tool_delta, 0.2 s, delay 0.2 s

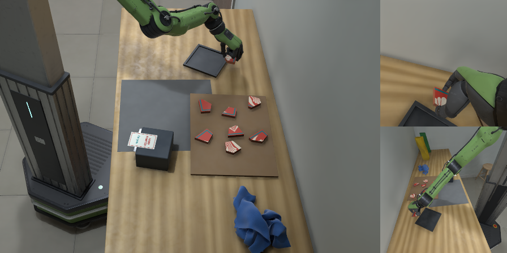R 236 1176 1364, 7 100 2, 90 -6 -43, 24, tips 14 19 124, 15 73 125, 6 44 68, -10 41 60. Base. Camera 1231, 4 77 64, 100 -6 0

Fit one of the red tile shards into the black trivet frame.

R498501500500500501485t500505499i501496500m500500500r500500500 B500500513
